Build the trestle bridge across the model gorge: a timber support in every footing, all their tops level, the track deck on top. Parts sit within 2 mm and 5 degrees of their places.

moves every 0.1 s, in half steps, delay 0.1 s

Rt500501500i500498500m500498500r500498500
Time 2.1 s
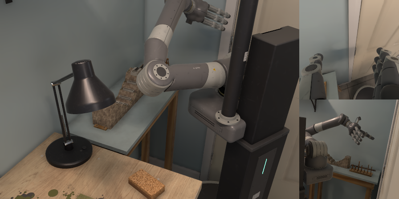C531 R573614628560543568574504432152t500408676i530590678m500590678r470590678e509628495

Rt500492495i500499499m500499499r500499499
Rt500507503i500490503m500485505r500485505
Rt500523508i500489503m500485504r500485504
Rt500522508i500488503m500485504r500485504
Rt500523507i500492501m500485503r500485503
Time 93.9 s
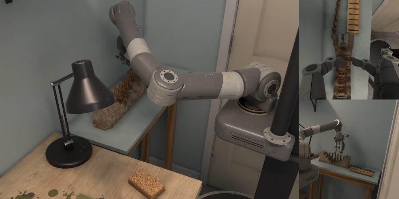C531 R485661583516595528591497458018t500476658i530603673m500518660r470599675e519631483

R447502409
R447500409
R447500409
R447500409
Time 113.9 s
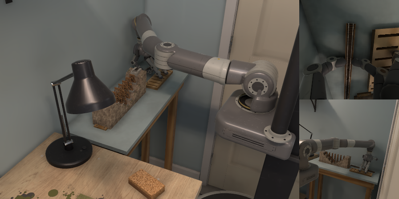C531 R500705659507600496585492448014t500479658i530621660m500517660r470621660e524638567

R498490500i500493506m500493497r500492506e500502500
R498482500t500505498i500492505m500492496e500498500
R500472500i500493505m500491496r500495504
R500456500t500506497i500493505m500490495r500493504
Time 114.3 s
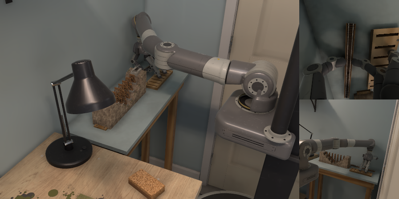C531 R500700659507600496585492448014t500479658i530611667m500517660r470614666e524637567

R500444498t500507497i500494504m500489495r500494504
R500432498t500508496i500493504
R500420496m500488494r500494503
R497418488t500509495i500495503m500487493r500494503e504458498
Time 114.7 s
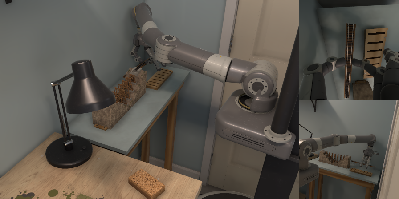C531 R500686659507600497585492448014t500480658i530604671m500517660r470607670e524628567

R495420476i500495503m500486492r500494503e499458484
R490428460i500495503m500485492r500494503e490460470
R487438447498500500500t500510495i500495502r500494503
R483456433
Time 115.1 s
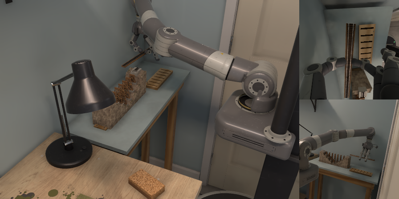C531 R498670650506600497585493448014t500480658i530599675m500517660r470599674e522619560

R480470425i500497501r500496502
R478484419500496498500
R478494417500494498500
R478500417498494498500e480502425
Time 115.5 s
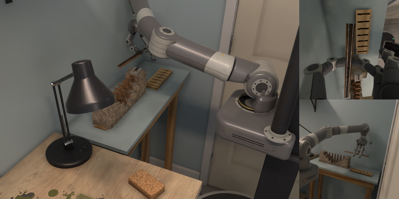C531 R493665633506600497586493450014t500480658i530596675m500517661r470595676e517615542

R480500419498494498500e484504427
R480502417498494498500e490498422
R478500417498492500500
R478500417498492500500
